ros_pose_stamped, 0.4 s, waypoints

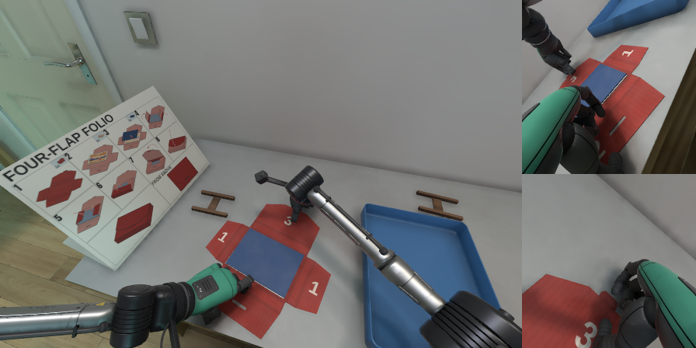R 553 -66 759, -11 3 -99, 96 -27 -11, 22, tips 16 21 107, 17 73 107, 6 44 74, -10 40 66, -21 39 60. L 293 85 766, 9 -14 -99, -65 74 -17, 34, tips 15 -13 109, 15 -80 110, 6 -43 74, -10 -40 66, -21 -39 59. Base. Head 4 38. Camera 133 6 1316, 71 6 -70, 7 -100 -1
right_pose: {position: {x: 0.5527, y: -0.0659, z: 0.7586}, orientation: {x: -0.798, y: -0.601, z: 0.033, w: 0.044}}
right_gripper: {position: 0.0219}
right_thumb: {thumb_x: 0.0160, thumb_y: 0.0212, thumb_z: 0.1066}
right_index: {index_x: 0.0167, index_y: 0.0725, index_z: 0.1074}
right_middle: {middle_x: 0.0062, middle_y: 0.0437, middle_z: 0.0742}
right_ring: {ring_x: -0.0100, ring_y: 0.0404, ring_z: 0.0662}
right_little: {little_x: -0.0214, little_y: 0.0392, little_z: 0.0595}
left_pose: {position: {x: 0.2933, y: 0.0846, z: 0.7665}, orientation: {x: -0.352, y: 0.932, z: -0.083, w: 0.020}}
left_gripper: {position: 0.0337}
left_thumb: {thumb_x: 0.0152, thumb_y: -0.0130, thumb_z: 0.1094}
left_index: {index_x: 0.0153, index_y: -0.0803, index_z: 0.1100}
left_middle: {middle_x: 0.0061, middle_y: -0.0432, middle_z: 0.0739}
left_ring: {ring_x: -0.0096, ring_y: -0.0400, ring_z: 0.0658}
left_little: {little_x: -0.0212, little_y: -0.0392, little_z: 0.0594}
base: {forward: 0.0000, left: 0.0000, turn_left: 0.000}
head: {pan: 0.070, tilt: 0.663}

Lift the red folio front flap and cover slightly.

right_pose: {position: {x: 0.5453, y: -0.0625, z: 0.7555}, orientation: {x: -0.801, y: -0.598, z: 0.013, w: 0.018}}
right_gripper: {position: 0.0212}
right_thumb: {thumb_x: 0.0161, thumb_y: 0.0206, thumb_z: 0.1066}
right_index: {index_x: 0.0167, index_y: 0.0726, index_z: 0.1073}
right_middle: {middle_x: 0.0063, middle_y: 0.0437, middle_z: 0.0743}
right_ring: {ring_x: -0.0100, ring_y: 0.0404, ring_z: 0.0663}
right_little: {little_x: -0.0212, little_y: 0.0399, little_z: 0.0596}
left_pose: {position: {x: 0.2989, y: 0.0810, z: 0.7643}, orientation: {x: -0.354, y: 0.931, z: -0.084, w: 0.021}}
left_gripper: {position: 0.0338}
left_thumb: {thumb_x: 0.0152, thumb_y: -0.0136, thumb_z: 0.1101}
left_index: {index_x: 0.0153, index_y: -0.0799, index_z: 0.1107}
left_middle: {middle_x: 0.0061, middle_y: -0.0432, middle_z: 0.0741}
left_ring: {ring_x: -0.0097, ring_y: -0.0398, ring_z: 0.0652}
left_little: {little_x: -0.0206, little_y: -0.0392, little_z: 0.0596}
base: {forward: 0.0002, left: 0.0003, turn_left: 0.000}
